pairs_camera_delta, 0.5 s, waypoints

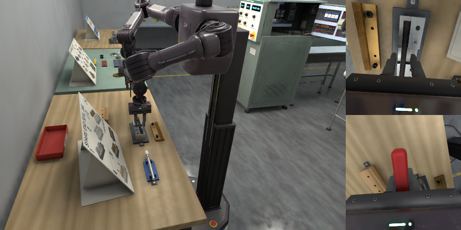R -248 -159 1378, -5 86 51, 100 8 -3, 17. L -171 48 1254, -4 87 49, -96 9 -25, 30. Base. Camera 725, 4 -87 -49

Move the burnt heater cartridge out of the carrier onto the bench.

R: position x=+0 y=+0 z=+0 rotation rx=+0.1 ry=+0.1 rz=+0.2 grip=-17 | L: position x=-1 y=+11 z=+6 rotation rx=+0.7 ry=+0.1 rz=+0.1 grip=-30 | base forward=+0 left=+0 turn_left=+0.0
